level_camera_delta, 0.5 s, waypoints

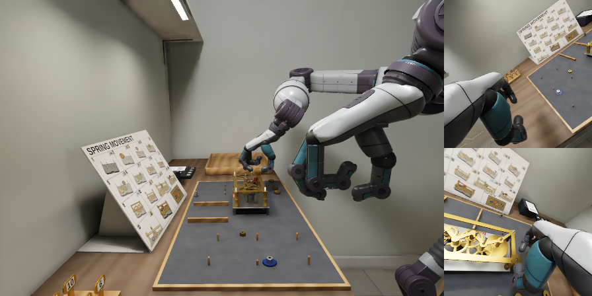R 129 264 1010, 0 100 0, -90 1 43, 16, tips 21 33 133, 26 84 135, 9 54 93. L 167 145 375, 0 100 -1, 99 0 -12, 19, tips 24 -31 133, 25 -86 135, 8 -54 93. Base. Camera 357, 0 16 99, 100 3 0

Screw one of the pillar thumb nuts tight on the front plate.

R504502493500501500499t503500500i500500500m500500500 L499501499500500500500t500500500i500500500m500500500 B500500501
